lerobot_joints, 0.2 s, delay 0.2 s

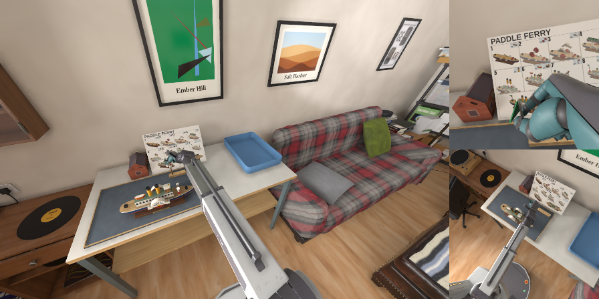R joints -11 89 189 29 -37 25, 849 259 180, 16 72 -68, 98 -22 0, 0, tips 16 45 122, 16 62 122, 6 37 79, -8 28 64, -17 31 56. Torso joints 635. Base. Camera 37 143 812, 77 -26 -58, -32 -95 0
{"j1.pos": -11.1, "j2.pos": 89.1, "j3.pos": 189.3, "j4.pos": 29.2, "j5.pos": -37.3, "j6.pos": 25.4, "grip.pos": 0, "thumb_x.pos": 16.2, "thumb_y.pos": 45.1, "thumb_z.pos": 121.9, "index_x.pos": 15.8, "index_y.pos": 62.0, "index_z.pos": 121.9, "middle_x.pos": 6.3, "middle_y.pos": 36.8, "middle_z.pos": 79.0, "ring_x.pos": -8.0, "ring_y.pos": 28.4, "ring_z.pos": 63.9, "little_x.pos": -16.9, "little_y.pos": 31.1, "little_z.pos": 56.2, "t1.pos": 635.5, "forward.pos": 0.0, "left.pos": 0.0, "turn_left.pos": 0.0}

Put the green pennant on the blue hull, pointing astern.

{"j1.pos": -21.3, "j2.pos": 92.0, "j3.pos": 150.7, "j4.pos": -8.9, "j5.pos": -35.0, "j6.pos": 70.8, "grip.pos": 0, "thumb_x.pos": 16.1, "thumb_y.pos": 54.2, "thumb_z.pos": 118.0, "index_x.pos": 16.8, "index_y.pos": 54.2, "index_z.pos": 120.0, "middle_x.pos": 6.8, "middle_y.pos": 35.7, "middle_z.pos": 74.8, "ring_x.pos": -8.1, "ring_y.pos": 28.4, "ring_z.pos": 63.2, "little_x.pos": -16.2, "little_y.pos": 31.1, "little_z.pos": 57.2, "t1.pos": 635.4, "forward.pos": 0.0, "left.pos": -0.1, "turn_left.pos": 0.0}
